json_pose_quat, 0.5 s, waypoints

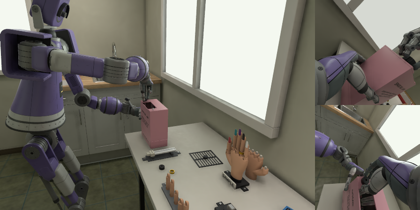R 467 100 239, 0 -1 -100, 39 92 -1, 28, tips 16 24 124, 24 68 125, 6 67 125, -10 42 57. L 493 111 113, 15 -98 -8, -99 -15 0, 96, tips 15 13 122, 21 -105 124, 4 -100 126, -12 -101 123. Base. Camera 336 -1073 607, 16 93 -33, 99 -17 0
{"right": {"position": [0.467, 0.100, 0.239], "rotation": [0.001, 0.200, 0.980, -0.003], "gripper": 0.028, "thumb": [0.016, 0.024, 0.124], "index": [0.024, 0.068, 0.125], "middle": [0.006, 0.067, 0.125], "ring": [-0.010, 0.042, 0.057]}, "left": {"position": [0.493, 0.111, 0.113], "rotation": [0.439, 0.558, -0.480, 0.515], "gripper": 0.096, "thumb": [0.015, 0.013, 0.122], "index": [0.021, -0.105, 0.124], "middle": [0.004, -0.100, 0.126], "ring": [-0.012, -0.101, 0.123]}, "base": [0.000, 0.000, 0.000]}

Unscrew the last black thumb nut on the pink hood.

{"right": {"position": [0.467, 0.100, 0.238], "rotation": [-0.001, 0.624, 0.781, -0.003], "gripper": 0.030, "thumb": [0.015, 0.024, 0.124], "index": [0.024, 0.069, 0.125], "middle": [0.007, 0.069, 0.125], "ring": [-0.010, 0.040, 0.065]}, "left": {"rotation": [0.440, 0.559, -0.479, 0.514], "gripper": 0.085, "thumb": [0.015, -0.010, 0.126], "index": [0.020, -0.094, 0.127], "middle": [0.004, -0.086, 0.126], "ring": [-0.012, -0.097, 0.123]}}
